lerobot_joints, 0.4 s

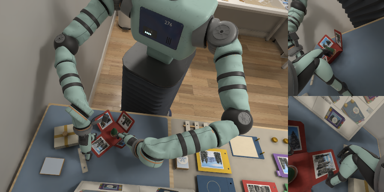R joints 69 25 -67 69 80 -69 57, 554 -5 806, -29 5 -95, 89 39 -25, 32, tips 13 8 92, 13 70 92, 5 36 62. L joints 62 48 -65 84 126 -73 -48, 483 127 828, 1 2 -100, 24 97 2, 81, tips 13 27 93, 18 -105 94, 4 -106 95. Torso joints 246. Base. Camera 719 220 1528, -56 -20 -80, -49 86 13
{"right_j1.pos": 69.3, "right_j2.pos": 25.3, "right_j3.pos": -67.0, "right_j4.pos": 69.2, "right_j5.pos": 80.3, "right_j6.pos": -69.2, "right_j7.pos": 57.2, "right_grip.pos": 40, "right_thumb_x.pos": 13.3, "right_thumb_y.pos": 8.0, "right_thumb_z.pos": 91.7, "right_index_x.pos": 12.6, "right_index_y.pos": 69.7, "right_index_z.pos": 92.1, "right_middle_x.pos": 4.8, "right_middle_y.pos": 36.2, "right_middle_z.pos": 61.9, "left_j1.pos": 62.5, "left_j2.pos": 48.3, "left_j3.pos": -64.8, "left_j4.pos": 83.5, "left_j5.pos": 126.3, "left_j6.pos": -73.3, "left_j7.pos": -48.2, "left_grip.pos": 100, "left_thumb_x.pos": 12.9, "left_thumb_y.pos": 26.8, "left_thumb_z.pos": 93.1, "left_index_x.pos": 17.6, "left_index_y.pos": -104.8, "left_index_z.pos": 93.9, "left_middle_x.pos": 3.6, "left_middle_y.pos": -105.5, "left_middle_z.pos": 95.2, "t1.pos": 245.8, "forward.pos": 0.0, "left.pos": 0.0, "turn_left.pos": 0.0}

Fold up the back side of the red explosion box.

{"right_j1.pos": 69.3, "right_j2.pos": 25.2, "right_j3.pos": -67.1, "right_j4.pos": 68.9, "right_j5.pos": 80.4, "right_j6.pos": -69.3, "right_j7.pos": 57.2, "right_grip.pos": 41, "right_thumb_x.pos": 13.2, "right_thumb_y.pos": 8.8, "right_thumb_z.pos": 91.8, "right_index_x.pos": 12.6, "right_index_y.pos": 71.8, "right_index_z.pos": 93.1, "right_middle_x.pos": 4.8, "right_middle_y.pos": 36.2, "right_middle_z.pos": 61.8, "left_j1.pos": 60.9, "left_j2.pos": 48.7, "left_j3.pos": -61.3, "left_j4.pos": 82.8, "left_j5.pos": 132.5, "left_j6.pos": -74.6, "left_j7.pos": -51.9, "left_grip.pos": 100, "left_thumb_x.pos": 13.0, "left_thumb_y.pos": 22.6, "left_thumb_z.pos": 95.4, "left_index_x.pos": 17.5, "left_index_y.pos": -95.4, "left_index_z.pos": 100.3, "left_middle_x.pos": 3.6, "left_middle_y.pos": -97.3, "left_middle_z.pos": 100.7, "t1.pos": 245.7, "forward.pos": 0.0, "left.pos": 0.0, "turn_left.pos": 0.0}
